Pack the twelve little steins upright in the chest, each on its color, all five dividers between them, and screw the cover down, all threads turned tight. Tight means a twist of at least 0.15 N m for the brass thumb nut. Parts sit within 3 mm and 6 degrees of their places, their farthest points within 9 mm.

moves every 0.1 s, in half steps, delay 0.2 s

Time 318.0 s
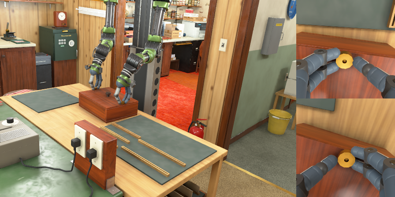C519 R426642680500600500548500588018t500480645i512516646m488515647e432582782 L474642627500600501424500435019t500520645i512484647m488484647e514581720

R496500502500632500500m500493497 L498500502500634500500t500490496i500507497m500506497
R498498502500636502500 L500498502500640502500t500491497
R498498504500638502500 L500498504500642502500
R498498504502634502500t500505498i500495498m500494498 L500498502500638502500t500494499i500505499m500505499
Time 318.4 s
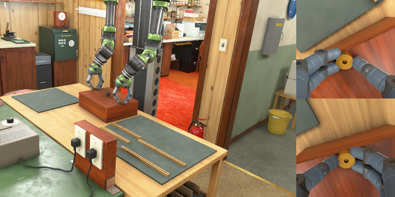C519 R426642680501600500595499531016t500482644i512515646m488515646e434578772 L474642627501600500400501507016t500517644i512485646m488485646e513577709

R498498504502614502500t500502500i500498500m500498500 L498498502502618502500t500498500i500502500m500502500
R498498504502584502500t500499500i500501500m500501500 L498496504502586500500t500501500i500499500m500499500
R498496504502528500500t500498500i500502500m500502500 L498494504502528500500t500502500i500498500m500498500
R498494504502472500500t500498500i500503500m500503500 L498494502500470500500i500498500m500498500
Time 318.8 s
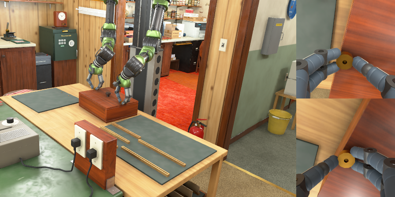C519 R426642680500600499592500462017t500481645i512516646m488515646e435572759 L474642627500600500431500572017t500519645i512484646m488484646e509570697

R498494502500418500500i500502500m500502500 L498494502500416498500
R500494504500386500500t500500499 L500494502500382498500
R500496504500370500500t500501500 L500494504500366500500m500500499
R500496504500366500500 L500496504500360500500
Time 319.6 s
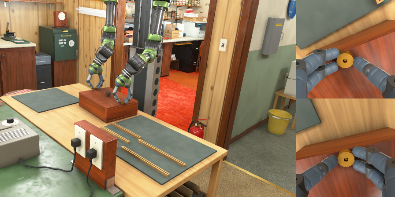C519 R426642680501600501569499572021t500480645i512518646m488517646e432581779 L474642627501600501409501458021t500520645i512482647m488482646e514580716

R498502502498474500500t500502499i500498499m500499499 L498502502498472500500t500499500i500501500m500501500
R498502502500530500500t500506498i500496498m500497498 L498502504498530500500t500495498i500503498m500504498
R498502502500582498500t500510497i500493497m500494497 L498502504500584498500t500491497i500506497m500506497
R498500502500614500500 L498502504500618500500i500507497m500506497
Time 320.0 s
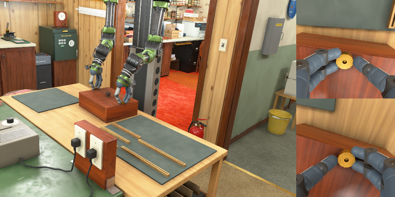C519 R426642680500600500549500587018t500481645i512516646m488515646e432582782 L474642627500600500424500435018t500519645i512485647m488483647e514581720

R498500504500630500500m500494498 L498500504500636500500t500491497m500506498
R498500504500636502500 L500498504500640502500i500507498
R498500504500636502500 L500498504502642502500
R498498504500634502500t500505499i500495499m500495499 L500498504502638502500t500494498i500505498m500504499
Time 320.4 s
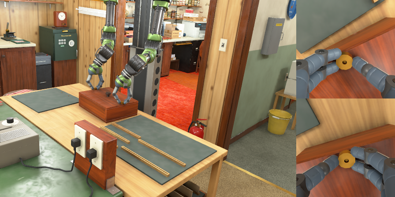C519 R426642680501600500595499531016t500482644i512516646m488515646e434578772 L474642627501600499400501507016t500517645i512485646m488483646e513577709

R498498504502614500500t500502500i500498500m500498500 L500498504502618502500t500498500i500502500m500501500
R498498504502584500500t500499500i500501500m500501500 L500498504502586500500t500501500i500499500m500499500
R498496504502526500500t500498500i500502500m500502500 L500496504502526500500t500502500i500498500m500498500
R498496502500470500500t500498500 L498494504500468498500t500502500i500498500m500498500
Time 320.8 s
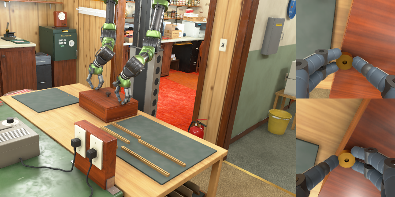C519 R426642680500600499592500461018t500482645i512517647m488516646e435572759 L474642627499600500431500572018t500518645i512485646m488483646e509570697

R500494502500418498500 L500494504500416498500i500498500
R500494504500386500500i500500499 L500494504500384500500m500499500
R500496504500370500500 L500494502500366500500i500497500
R500498504500366502500 L500496502498360500500
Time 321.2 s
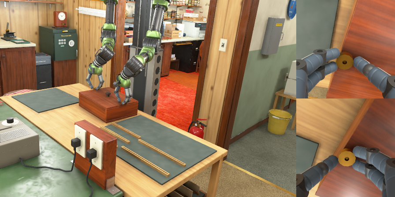C519 R426642680501600500600499497021t500480645i512519646m488517646e435575766 L474642627501600501409500542022t500520645i512482646m488481646e511574703

R500500502498364500500 L498498502498358500500
R500502500498368500500t500503501i500497501m500497501 L498500502498364500500t500497500i500504500m500503500
R498502500496386500500m500501501 L498502500498384502500t500496500m500504500
R498502500496416500500t500499500i500496500m500501500 L498502500496414502500t500501500
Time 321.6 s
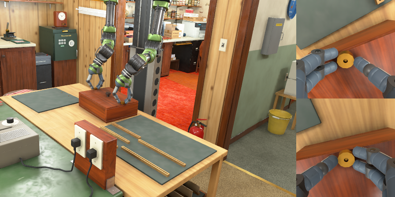C519 R426642680500600501569499572021t500480645i512519646m488517647e433581779 L474642627501600501409501458022t500520645i512481646m488481646e514580717

R500502502496474500500t500501500i500499500m500498500 L498502502498472502500i500499500m500501500
R500502502498530500500t500505499i500497499m500495499 L500502504498530500500t500497499i500502499m500502499
R500502502500582500500t500509497i500495498m500492498 L500500502500584500500t500492498i500505499m500504499
R500500502500614500500t500511496i500493498m500491497 L500500502500618500500t500489497i500507498m500506498
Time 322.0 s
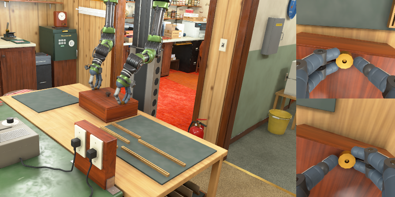C519 R426642680500600500549500587019t500481646i512516647m488517647e432582782 L474642627500600500424500435020t500520645i512483646m488483646e514581720

R500500502500630500500 L498498502500636500500t500491497
R500498502500636500500m500491497 L500498504500642502500m500506498
R500498502500638500500 L500498504500642502500i500507498
R500498502502634502500t500507498i500495498m500493498 L500498502502638502500t500494498i500505498m500505498
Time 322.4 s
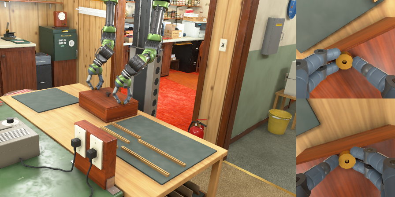C519 R426642680501600500595499531016t500483645i512515646m488516647e434578772 L474642627501600500400501507017t500517645i512484646m488484646e513577709

R500498502502614502500t500502499i500498499m500498499 L500498502502618502500t500498500i500502500m500501500
R498498502502584502500t500499500i500501500m500501500 L500496502502588500500t500501500i500499500m500499500
R498496502502528500500t500498500i500502500m500502500 L498494502502528500500t500502500i500497500m500498500
R498494502500470500500t500497500i500503500m500503500 L498494502502470500500m500497500
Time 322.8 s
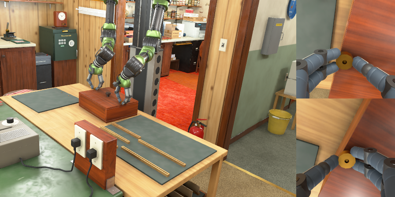C519 R426642681500600499592500461018t500482645i512516646m488517647e435572759 L474642627500600499430500572018t500519645i512484646m488483646e509570697

R500494502500418498500i500503500m500503500 L498494504500416500500
R500494504500386500500 L500494506500384498500
R500494504500370500500 L502494506500366500500
R500496504498366502500i500501500m500501500 L500494504500360500500t500501500i500498500
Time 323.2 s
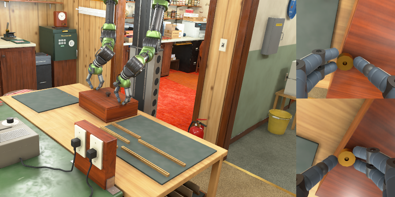C519 R426642680501600500600499497024t500479645i512520646m488520647e435575765 L474642627501600500409501542022t500520645i512481646m488480646e511574703

R500500502498364500500 L500498502500360502500
R500502500498368500500t500504500i500496500m500495500 L498500500498364500500i500504500m500503500
R498504500498386500500m500494500 L498502500498384500500t500501500i500504500
R498504500496412502500t500499500i500495500m500494500 L498502500498410500500i500504500m500504500
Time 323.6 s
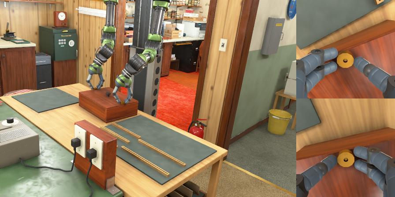C519 R426642680501600501569499572023t500479645i512520646m488520647e433581779 L474642627501600501409501458023t500521645i512480646m488481646e514580717

R498502502498448502500t500498500i500499500m500494500 L498502502498446502500i500504500m500504500
R498500502498476500500t500503499i500498499m500497499 Lt500499500i500501500m500501500
R498500502t500508498i500496498m500495498 Lt500495499i500503499m500503499
Rt500511496i500493497m500493496 Lt500492498i500505498m500505498
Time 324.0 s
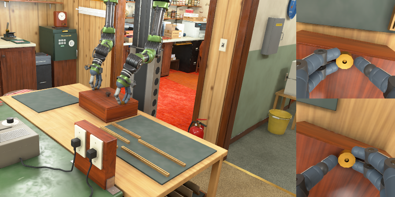C519 R426642680500600500535500594019t500480645i512518647m488515647e431582783 L474642627499600500434500425021t500521645i512484646m488483646e514582721

Rt500509497i500493498 Lt500492497i500506498m500506498
R498498502500504500500i500493498m500492497 L498498502498504500500t500492498i500507498m500507498
R498498504500518500500 L498498502498522500500t500493498
R498498504500536500500i500492498 L498498504500546500500t500494498
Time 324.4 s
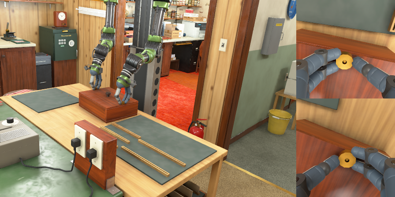C519 R426642680500600500535500594015t500484644i512517646m488515646e431582783 L474642626500600500434500425016t500518644i512485646m488483646e514582722

R498498504500558500500 L498498504500576500500m500507498
R498500502500576500500 L498498504500600500500
R498498504500586500500t500506498i500495498m500493498 L498498504500612500500
R498498504500588500500t500505498m500495498 L498498504500616500500
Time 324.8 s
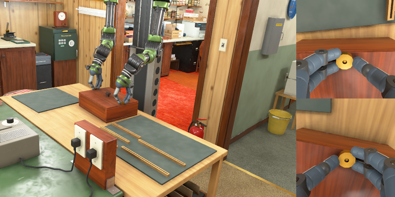C519 R426642680500600500562500578015t500483645i512516646m488515646e432581780 L474642627500600500410500457016t500518644i512485646m488484646e514580717

R498498504500588500500 L498498504500618502500
R498498504500586500500t500504499i500497499m500496499 L498498504500614502500t500495498i500505498m500505498
R498498504500574502500t500501500i500499500m500498500 L498498504500598502500t500498500i500502500m500502500
R498498502500554502500t500499500i500501500m500501500 L498496504502572500500t500501500i500499500m500499500
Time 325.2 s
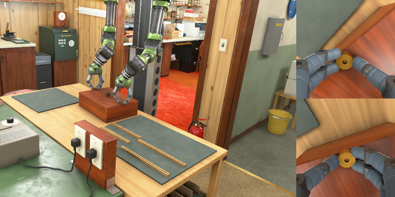C519 R426642680501600499594500535016t500483645i512516646m488515646e434579773 L474642627500600500404500527016t500518644i512485646m488484646e512576706

R498496502500516500500t500498500i500502500m500501500 L498496504502524500500t500502500i500498500m500498500
R498494500500480500500t500497500i500504500m500502499 L498494502500474500500t500502500
R498494500500446500500 L498494500500430498500
R500494500500426500500t500499500 L500494502500402498500t500499500
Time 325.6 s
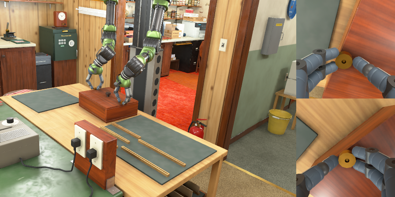C519 R426642680500600500598500519021t500480645i512519647m488518647e434577770 L473642627500600500412499548021t500520645i512482647m488481647e511573702

R502496502500416500500 L500494502500388500500t500499500
R502498504500412500500t500501500 L500496502498384500500
R500500502498412500500 L500498502498384500500
R500502502498414500500t500503500i500496500m500497500 L500502502498388500500t500498501m500503500
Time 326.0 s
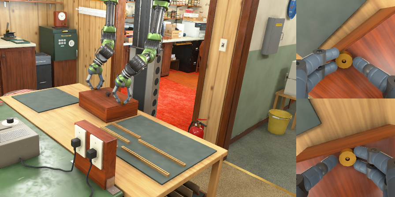C519 R426642680500600500578500562023t500479645i512521646m488519646e433580777 L474641627500600501401500486021t500519645i512482647m488481646e513579712

R498502502498426500500t500504500m500496500 L498502500498404500500t500502501m500504500
R500502502498444500500i500496500m500496500 L498502500498424500500m500504500
R500502502500466500500t500499500i500499500m500501500 L498500500498454500500m500501500
Rt500502499i500498499m500498499 Lt500495499i500503499m500502499
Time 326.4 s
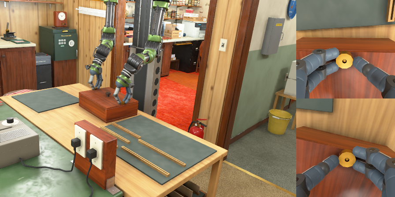C519 R426642680500600500541500591018t500482645i512518647m488517646e431582782 L474642626500600501427501431021t500520645i512482647m488483647e514581720

R498500502500496500500t500506497i500495498m500495498 Lt500491497i500506498m500505498
R498500502t500506498m500496499 Lt500489496i500508497m500508497
Rm500496499 Lt500492497i500507498
Rt500506498i500494498m500495498 Lt500490497i500509497m500510497
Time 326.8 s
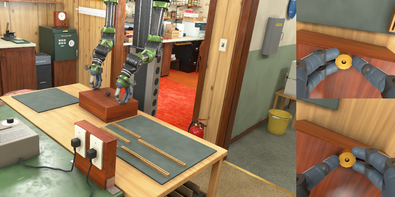C519 R426642680500600500535500594016t500483644i512517646m488516646e431582783 L474642626500600500434500425017t500517644i512483646m488483646e514582721

Rt500511496i500490497m500490497 Lt500484493i500515495m500515494
Rt500513495i500488496m500488496 Lt500480491i500517493m500518493
R498498502500508500500t500513495 L500498504500508500500
R498498502500516500500t500513495 L498498504500518500500
R498498502500532500500 L498498504500536500500
R498498502500544500500t500514494i500488495m500487495 L498498504500552502500
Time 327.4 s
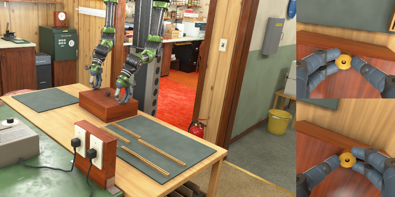C519 R426642680500600500539500592015t500484644i512516646m488516646e431582782 L474642626500600501430501428014t500516644i512484646m488484646e514581721

R498498502498554500500t500516493i500486495m500486495 L500498504500562502500
R498498502498556500500t500518491i500485494m500484493 L500498504498566502500
R498498502498546500500t500519491i500484494m500483493 L500498502498568500500
R498498502500532500500t500517493i500486495m500485494 L498498502500568500500
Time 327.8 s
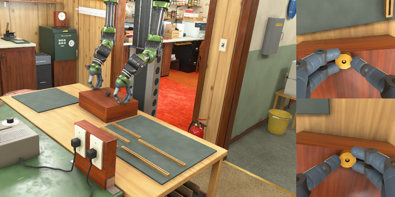C519 R426642680500600500565500576014t500485644i512516646m488515646e432581780 L473642627500600500410500456014t500516644i512484646m488485646e514580717

R498498502500518500500t500513495i500488496m500487496 L498498502500568500500
L498498502500568500500
Rt500516493i500486494m500486494 L498498502500566500500
Rt500518492i500484494m500484493 L500498502500562500500
